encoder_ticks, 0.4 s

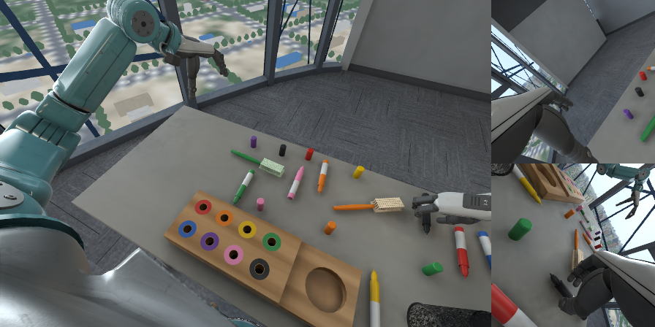R joints 70 33 -62 55 101 -67 -94, 617 -219 26, 25 3 -97, -11 99 0, 32, tips 15 23 124, 21 70 126, 4 70 125. L joints 41 57 -4 104 60 -78 6, 559 410 220, 14 -3 -99, -98 17 -14, 96, tips 15 12 123, 21 -106 124, 4 -106 125. Torso joints 237. Base. Head 32 51. Camera 162 41 536, 53 34 -77, 54 -84 0
2849,2425,1342,2676,3195,1290,978,32,15,23,124,21,70,126,4,70,125,2517,2695,1998,3230,2734,1157,2115,96,15,12,123,21,-106,124,4,-106,125,237,0,0,2048,2417,2626

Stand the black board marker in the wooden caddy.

2841,2413,1344,2653,3194,1296,960,11,15,32,124,21,58,125,4,59,125,2518,2695,1997,3229,2734,1157,2115,96,15,12,123,21,-106,124,4,-106,125,237,0,0,2048,2417,2626
